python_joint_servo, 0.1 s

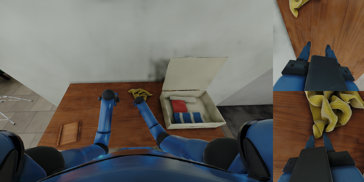R joints -24 11 82 -9 -73 10, 551 -41 43, 38 0 -93, 25 -96 10, 33. L joints -10 5 119 -3 -104 -92, 503 156 197, 34 0 -94, -92 18 -34, 52. Torso joints 756. Base. Camera 104 -3 873, 60 -2 -80, -4 -100 0
right.servo_j([-0.424, 0.192, 1.431, -0.161, -1.272, 0.169])
right.gripper.move(0.033)
left.servo_j([-0.169, 0.081, 2.077, -0.055, -1.811, -1.603])
left.gripper.move(0.052)
torso.move(0.756)
base.move(0.000, 0.000, 0.000)

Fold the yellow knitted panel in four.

right.servo_j([-0.421, 0.205, 1.368, -0.163, -1.221, 0.174])
